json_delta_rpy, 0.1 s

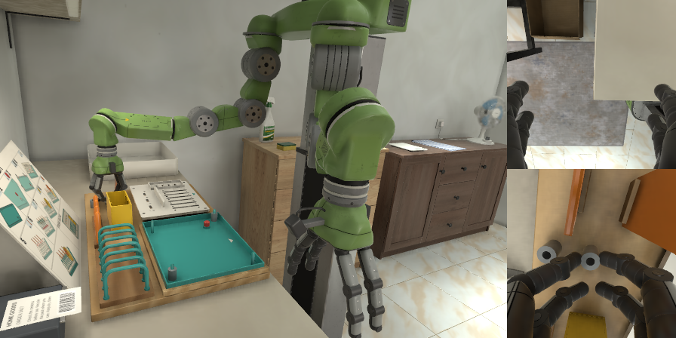R 586 -258 829, 0 0 -100, -97 -25 0, 16, tips 18 -17 146, 18 15 146, -18 11 145, -18 -11 145. L 339 560 963, 0 0 -100, 0 -100 0, 126, tips 18 74 147, 18 -74 147, -18 -74 147, -18 74 147. Base. Camera 653 882 1274, -45 -85 -28, -89 45 7

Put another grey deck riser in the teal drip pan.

{"right": {"position": {"x": -1.6, "y": 3.8, "z": 18.5}, "rotation": {"roll": 0.0, "pitch": 0.1, "yaw": 1.0}, "grip": 0.00}}
